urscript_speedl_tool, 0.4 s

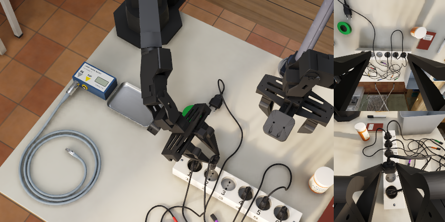R 103 982 389, 63 66 -40, -53 -1 -85, 25. L 251 870 423, 0 100 -5, 84 -3 -54, 66. Camera 1128, 0 89 46, 100 0 0

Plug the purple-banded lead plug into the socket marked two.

speedl(in_tool([-0.040, 0.000, 0.043, 0.00, 0.01, 0.02]), a=5) # right
rq_move(175) # right
speedl(in_tool([0.000, 0.000, 0.000, 0.00, 0.00, 0.00]), a=5) # left
rq_move(0) # left
